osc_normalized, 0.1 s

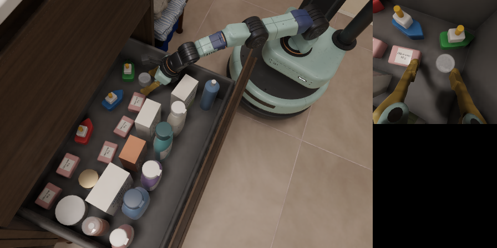R 454 -355 43, 24 -47 -85, -95 -28 -12, 69. Camera 848 -41 915, -36 -13 -93, -54 84 9

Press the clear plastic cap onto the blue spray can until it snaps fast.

[0.000, 0.000, 0.000, 0.000, 0.000, 0.000, -0.38]
